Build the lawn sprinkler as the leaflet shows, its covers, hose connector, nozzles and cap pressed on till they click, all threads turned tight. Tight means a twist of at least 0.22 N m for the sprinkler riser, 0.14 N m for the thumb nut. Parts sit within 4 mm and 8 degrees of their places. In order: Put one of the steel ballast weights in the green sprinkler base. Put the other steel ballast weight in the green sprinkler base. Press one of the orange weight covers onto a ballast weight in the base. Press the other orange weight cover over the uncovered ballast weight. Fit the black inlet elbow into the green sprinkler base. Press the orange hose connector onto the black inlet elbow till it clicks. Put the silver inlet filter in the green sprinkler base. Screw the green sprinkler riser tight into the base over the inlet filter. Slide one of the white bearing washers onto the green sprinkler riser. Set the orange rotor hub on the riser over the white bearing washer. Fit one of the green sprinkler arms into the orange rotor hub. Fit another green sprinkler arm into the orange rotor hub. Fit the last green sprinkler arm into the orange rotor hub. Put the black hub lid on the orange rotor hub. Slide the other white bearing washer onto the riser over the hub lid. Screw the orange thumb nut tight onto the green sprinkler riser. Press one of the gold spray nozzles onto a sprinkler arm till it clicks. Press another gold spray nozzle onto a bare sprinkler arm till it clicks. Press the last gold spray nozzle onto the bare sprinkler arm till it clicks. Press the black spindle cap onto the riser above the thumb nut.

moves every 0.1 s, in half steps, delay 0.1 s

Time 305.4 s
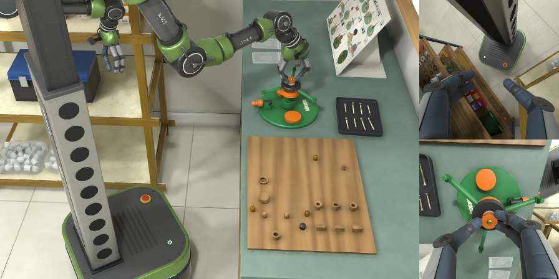C544 R568783622500600500400500494019t500480645i512517646m488516646e478725573 L409790649509592461437536569049t500534646i512468646m488467647e337708629

R499498498501504498500t500510497
R499496498501526498500
R499498498500554500500
R499498498500590500500
R499498498500614500500
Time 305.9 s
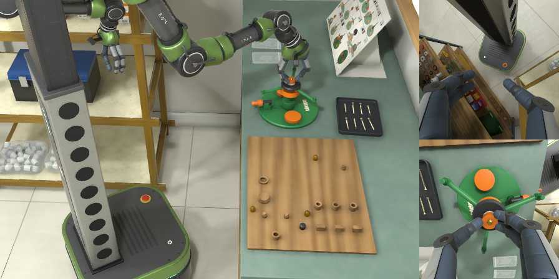C544 R568783622500600500400500505018t500481645i512516646m488516646e479725574 L409790649509592461437536569049t500534646i512468646m488467647e337708629

R499498498498630499500
R499498498498638499500
R497498497498640499500
R497498497498640499500
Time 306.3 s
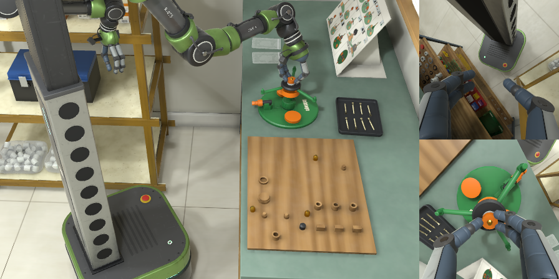C544 R568783621499600500426499567018t500481645i512516646m488516646e486720582 L409790649509592461437536569049t500534646i512468646m488467647e337708629

R497498497498638499500
R497498497498638499500
R497498497498638499500
R497496497500636500500
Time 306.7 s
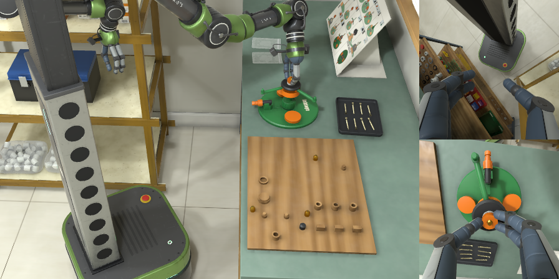C544 R568783621500600501495499600018t500481645i512516646m488516646e498709590 L409790649509592461437536569049t500534646i512468646m488467647e337708629

R497496497499626502500
R497496497499608502500
R497496497499574502500
hold
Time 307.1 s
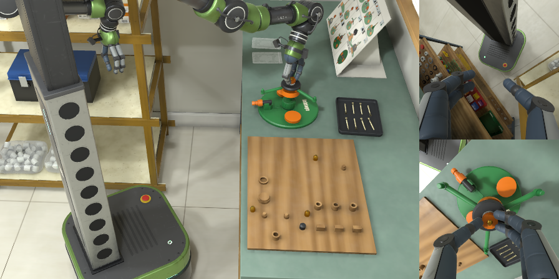C544 R567783621500600500563500578018t500481645i512516646m488516646e509698592 L409790649509592461437536569049t500534646i512468646m488467647e337708629

hold
hold
hold
hold
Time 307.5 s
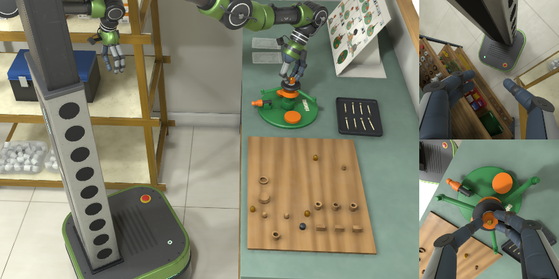C544 R567783621500600500575500566018t500482645i512516646m488516646e511696591 L409790649509592461437536569049t500534646i512468646m488467647e337708629

R499498498500498500500t500506498i500495498m500494498
R499498498500492500500t500502500i500498500m500498500
R499498498500470500500t500499500i500501500m500501500
R499498498501444498500t500498500i500502500m500502500
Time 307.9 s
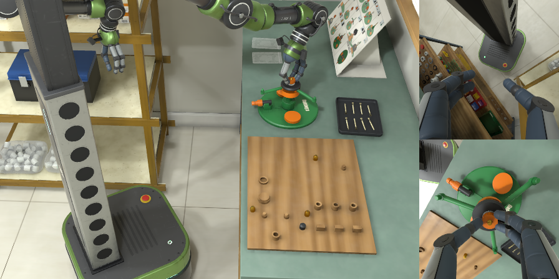C544 R567783621500600500574500568019t500481645i512517647m488517647e511696592 L409790649509592461437536569049t500534646i512468646m488467647e337708629

R499498498501410498500t500497500i500503500m500504500
R498498499500386500500t500496500i500504500m500505500
R498498499498370499500
R499498498498366499500
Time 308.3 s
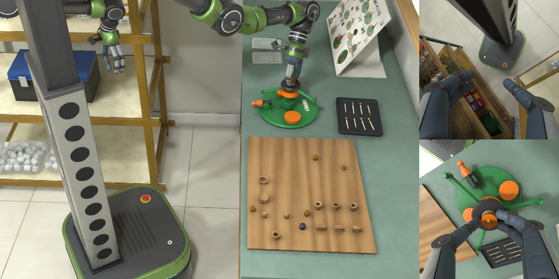C544 R568783621500600501532499595027t500477645i512521647m488521647e505702591 L409790649509592461437536569049t500534646i512468646m488467647e337708629

R499498498498362499500i500502500m500502500
R499498498500362500500i500502500
R499498498500362500500
R499498498501362498500t500499500m500501500
